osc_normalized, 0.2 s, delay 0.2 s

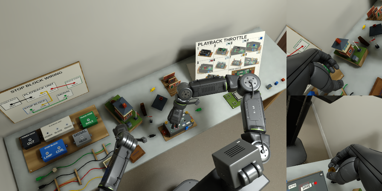R 417 -89 998, 0 -1 -100, -50 87 -1, 8, tips 12 29 105, 19 49 105, 5 51 105, -9 36 47, -18 35 42. L 497 173 1082, 1 -1 -100, -94 34 -1, 24, tips 13 -21 104, 20 -57 105, 5 -58 105, -8 -34 55, -18 -33 50. Base. Camera 109 389 2256, 38 -31 -87, -61 -79 2

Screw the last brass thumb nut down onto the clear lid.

[0.000, 0.000, 0.000, 0.000, 0.000, 0.000, 1.00, 0.000, 0.000, 0.000, 0.000, 0.000, 0.000, 0.000, 0.000, 0.000, 0.000, 0.000, 0.000, 0.000, 0.000, 0.000, 0.000, 0.000, 0.000, 0.000, 0.000, 0.000, 0.41, 0.000, 0.000, 0.000, 0.000, 0.000, 0.000, 0.000, 0.000, 0.000, 0.000, 0.000, 0.000, 0.000, 0.000, 0.000, -0.002, 0.002, 0.003]
